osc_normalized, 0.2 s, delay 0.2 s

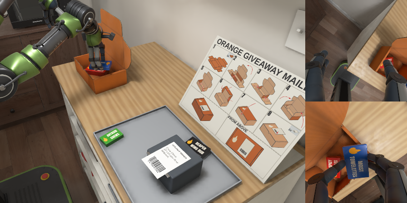R 523 -33 120, 8 -6 -100, -60 -80 0, 50, tips 0 -33 145, 12 34 147, -12 34 147. L 463 307 182, 30 -1 -95, 51 -85 17, 126, tips 0 76 146, 12 -74 147, -12 -74 147. Base. Camera 235 -916 624, 41 67 -62, 85 -52 1

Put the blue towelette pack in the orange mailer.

[0.032, 0.021, -0.179, -0.003, 0.004, -0.026, 0.45, 0.000, 0.000, 0.000, 0.000, 0.000, 0.000, 0.000, 0.000, 0.000, 0.000, 0.000, 0.000, 0.000, 0.000, 0.000, -0.99, 0.000, 0.000, 0.000, 0.000, 0.000, 0.000, 0.000, 0.000, 0.000, 0.000, 0.000, 0.000]
